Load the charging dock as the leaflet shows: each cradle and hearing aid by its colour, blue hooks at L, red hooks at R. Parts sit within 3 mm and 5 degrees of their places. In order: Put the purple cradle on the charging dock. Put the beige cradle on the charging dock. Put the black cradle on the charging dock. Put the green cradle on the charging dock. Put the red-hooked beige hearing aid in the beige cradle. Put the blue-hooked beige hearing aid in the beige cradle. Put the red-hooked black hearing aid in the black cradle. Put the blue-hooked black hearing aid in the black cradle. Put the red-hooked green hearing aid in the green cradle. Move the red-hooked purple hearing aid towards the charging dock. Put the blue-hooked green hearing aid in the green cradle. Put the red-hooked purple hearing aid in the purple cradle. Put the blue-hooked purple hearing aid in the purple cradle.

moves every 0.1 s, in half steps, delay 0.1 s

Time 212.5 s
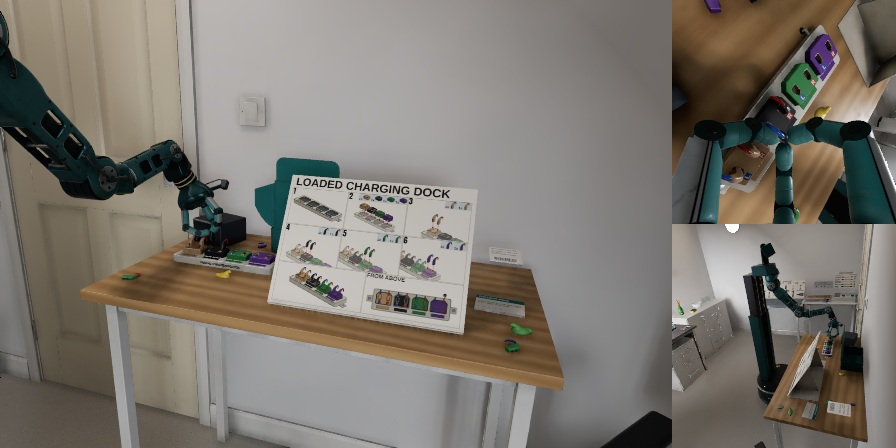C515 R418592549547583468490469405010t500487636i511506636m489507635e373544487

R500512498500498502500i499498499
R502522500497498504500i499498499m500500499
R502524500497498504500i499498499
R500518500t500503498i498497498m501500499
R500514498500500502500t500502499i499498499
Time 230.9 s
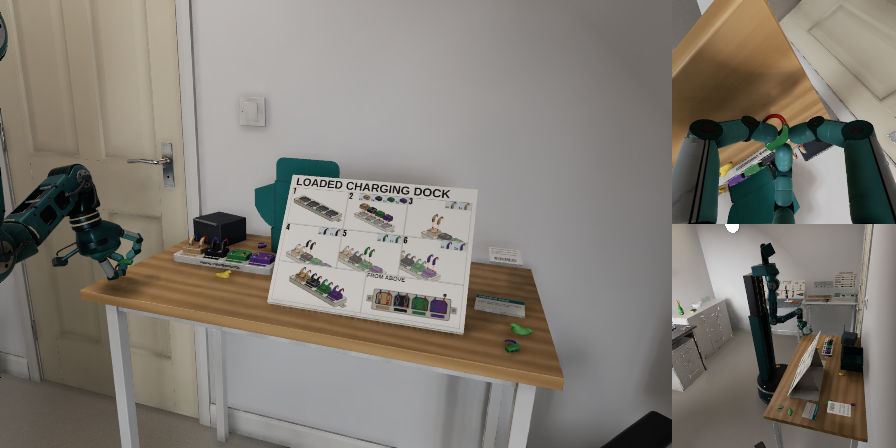C515 R375600510516574566478437575014t500484636i512507636m487507636e357565423

R491508480475438476500i499497499m502496498
R491508478473438478500i499497499m502496498
R489508476473438478500i499497499m502496499
R489508476473438478500i499497499m502497499
R489508476471438479500i499497499m502497499
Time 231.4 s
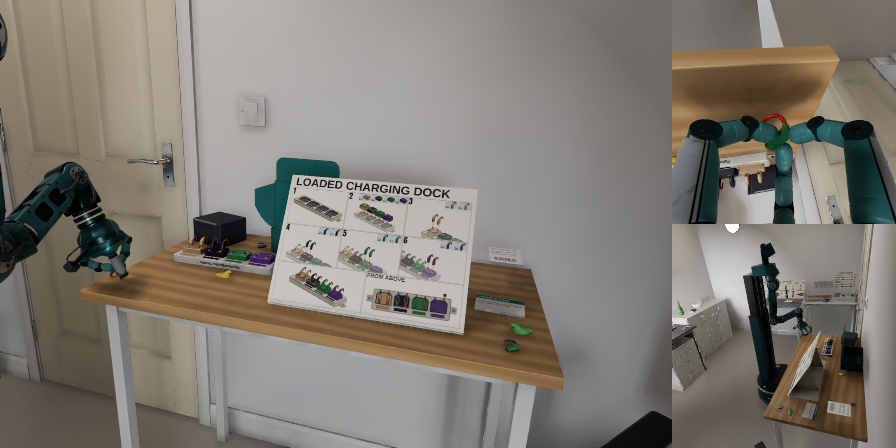C515 R373602505500585552432461562014t500484636i512507636m487507636e358565423

R490508474469438479500i500497499m502497498
R488506474469438479500i500497499m502496498
R488506474470440481500i500497499m502496498
R489506476470442483500i500497499m502497498
R491504478472448486500i500497499m502497498
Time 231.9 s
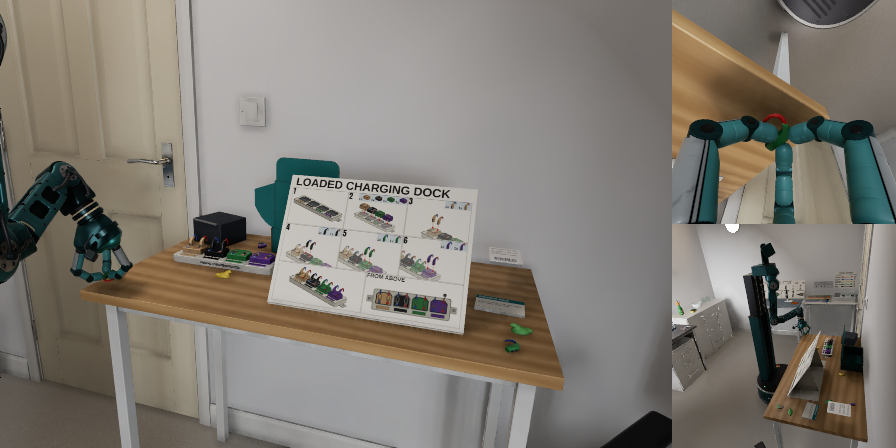C515 R369604498494597524403489521014t500484636i512507636m487507636e358565424

R493504481477456489500i500497499m501497498
R494502485481464491500i499497498m501497498
R496502487485470492500i499497498m501497498
R499500492489480494500t500503498i500498499m501497499
Ri500498500m501498500
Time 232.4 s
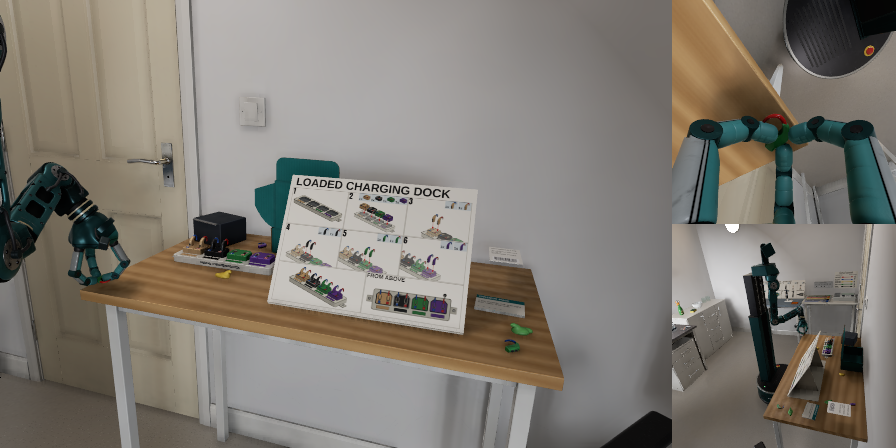C515 R368605492500600501402500481014t500484636i512507636m487507636e359565425

Ri500498500m501498500
Ri500498500m501498499
Ri500498499m501498499
R498504500500504500500i500498499m501498499
R498510498500510500500i500498499m501498499
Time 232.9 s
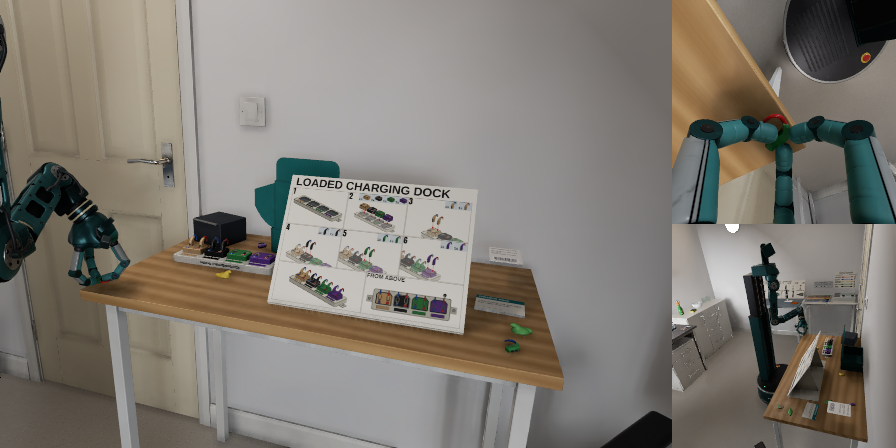C515 R368605492500600500402500480014t500484636i513507636m487508636e359565425

R498516498500516500500i500498500m501498499
R498518498500520500500i500498500m501498499
R498520498500516500500i500498500m501498499
R498520498500508500500i500498499m501498499
R500516498i500498499m501498499
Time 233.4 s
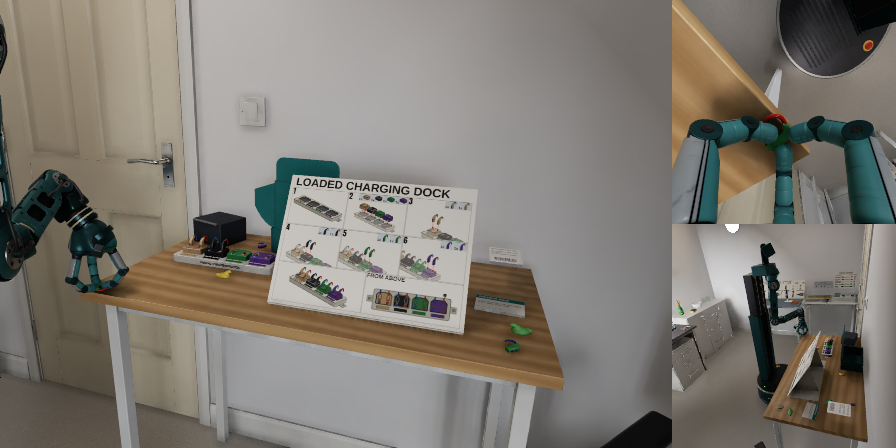C515 R367609491500600500400500493014t500484636i513507636m487508636e359565426

Ri500498499m501498499
Ri500498499m501498499
Ri500498499m501498499
Ri500498500m501498499
Rt500501499i500499500m501499499
